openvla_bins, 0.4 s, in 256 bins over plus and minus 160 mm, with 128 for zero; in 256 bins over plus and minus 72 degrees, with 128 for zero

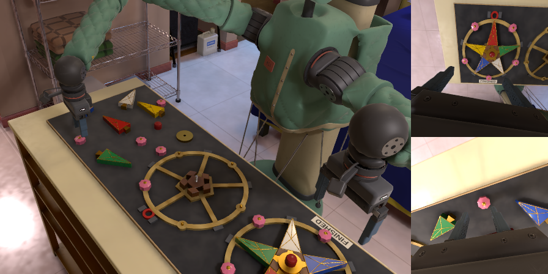R -402 -28 1223, -6 78 63, -58 -54 62, 48. L 264 152 738, -6 78 63, -49 -57 66, 110. Camera 842, 6 -78 -63

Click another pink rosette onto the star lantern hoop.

120 134 140 128 128 127 112 128 128 128 128 128 128 255
